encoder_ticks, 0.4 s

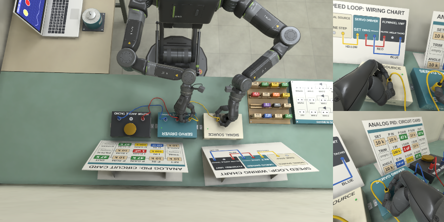R joints 86 14 -84 93 24 -87 139, 628 22 884, 51 43 -74, 68 -74 4, 2, tips 20 34 106, 18 57 108, 6 45 62, -10 43 56, -22 42 51. L joints 98 52 -98 102 45 -39 109, 629 167 883, 27 -60 -75, -93 -37 -4, 3, tips 20 -33 107, 18 -57 107, 7 -45 63, -10 -43 56, -22 -41 51. Torso joints 195. Base. Camera 899 -122 2066, -26 2 -97, -1 100 3
3031,2210,1088,3104,2318,1055,3629,2,20,34,106,18,57,108,6,45,62,-10,43,56,-22,42,51,3159,2642,928,3204,2565,1605,3283,3,20,-33,107,18,-57,107,7,-45,63,-10,-43,56,-22,-41,51,195,0,0,2048

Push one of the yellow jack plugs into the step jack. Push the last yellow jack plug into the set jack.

3025,2208,1084,3098,2318,1059,3627,0,20,49,98,21,42,99,6,45,62,-10,43,56,-22,42,51,3153,2641,926,3204,2563,1604,3284,0,20,-48,98,21,-42,99,7,-45,63,-11,-43,56,-21,-41,51,194,0,0,2048
